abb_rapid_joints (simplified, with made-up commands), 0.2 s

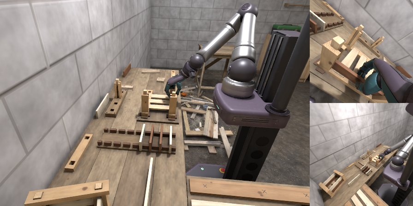R joints 101 52 67 139 56 -20 -117, 356 -151 82, 0 -2 -100, 100 2 0, 18, tips 15 30 125, 24 63 125, 6 63 126, -10 40 65, -22 40 58. Torso joints 718. Base. Camera 393 834 606, 6 -86 -51, -100 -9 3
MoveAbsJ [101.5,52.2,66.8,138.7,56.1,-19.8,-116.6], v10, fine, tool0;
g_MoveTo 17.9;
Set_thumb [15.1,30.2,124.7];
Set_index [24.0,63.2,125.1];
Set_middle [6.3,63.1,125.6];
Set_ring [-10.0,40.2,65.2];
Set_little [-21.9,39.8,58.2];
Set_torso [718.5];
Set_base [0.0,0.0,0.0];

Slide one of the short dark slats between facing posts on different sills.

MoveAbsJ [102.1,43.1,67.9,138.9,63.2,-13.0,-117.8], v200, fine, tool0;
g_MoveTo 17.5;
Set_thumb [15.0,30.4,124.7];
Set_index [24.2,63.9,125.2];
Set_middle [6.4,63.0,125.6];
Set_ring [-10.0,40.4,65.1];
Set_little [-21.2,39.8,59.0];
Set_base [0.0,-0.1,0.0];
